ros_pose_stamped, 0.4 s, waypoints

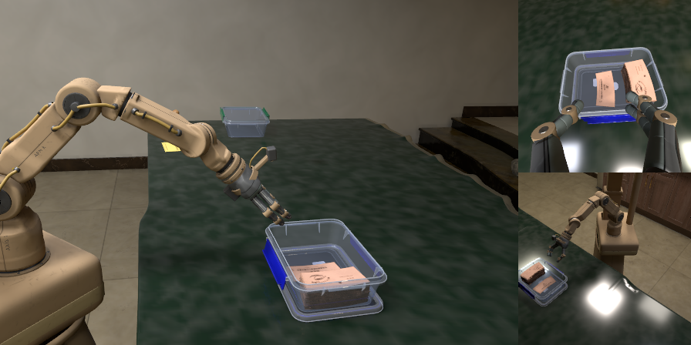R 404 -389 921, 52 -52 -68, -71 -71 0, 54, tips 0 -35 122, 10 34 123, -10 34 123. Camera -346 -810 1338, 79 50 -36, 55 -84 4
pose: {position: {x: 0.4038, y: -0.3893, z: 0.9209}, orientation: {x: 0.847, y: -0.352, z: 0.368, w: 0.151}}
gripper: {position: 0.0545}
thumb: {thumb_x: 0.0000, thumb_y: -0.0349, thumb_z: 0.1220}
index: {index_x: 0.0097, index_y: 0.0339, index_z: 0.1234}
middle: {middle_x: -0.0097, middle_y: 0.0340, middle_z: 0.1228}

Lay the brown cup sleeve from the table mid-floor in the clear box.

finished: true
